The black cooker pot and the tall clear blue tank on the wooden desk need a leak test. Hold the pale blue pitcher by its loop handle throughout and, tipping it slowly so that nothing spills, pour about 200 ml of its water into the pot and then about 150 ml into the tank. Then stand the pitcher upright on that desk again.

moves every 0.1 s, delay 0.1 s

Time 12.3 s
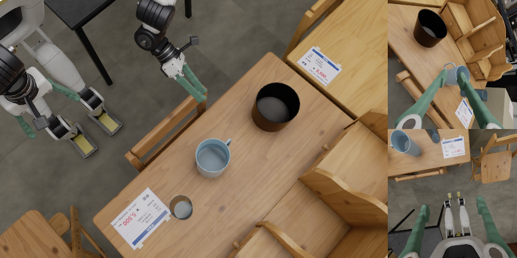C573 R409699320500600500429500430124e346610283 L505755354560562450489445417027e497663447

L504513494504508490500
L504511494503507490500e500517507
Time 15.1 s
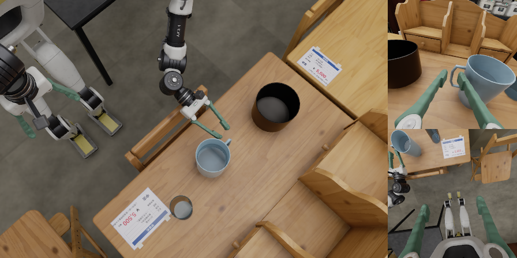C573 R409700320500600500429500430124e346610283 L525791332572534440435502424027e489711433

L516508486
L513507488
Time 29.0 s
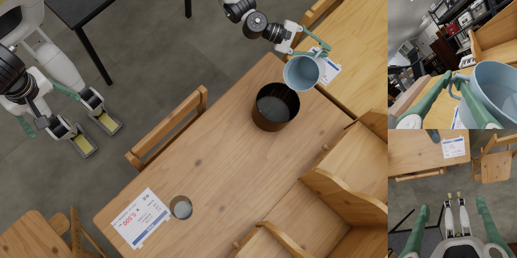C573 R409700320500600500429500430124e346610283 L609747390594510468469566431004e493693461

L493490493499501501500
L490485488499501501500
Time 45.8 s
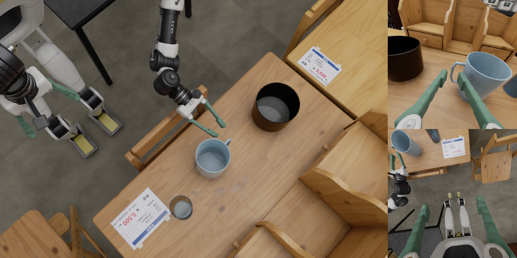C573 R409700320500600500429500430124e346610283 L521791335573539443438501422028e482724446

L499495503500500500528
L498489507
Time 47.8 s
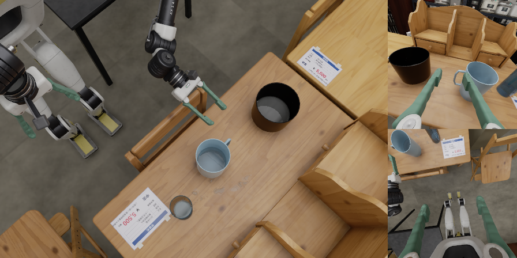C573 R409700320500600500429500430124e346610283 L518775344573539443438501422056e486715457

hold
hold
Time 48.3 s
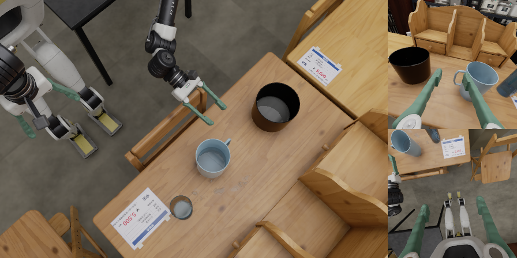C573 R409700320500600500429500430124e346610283 L518775344573539443438501422056e486715457

done
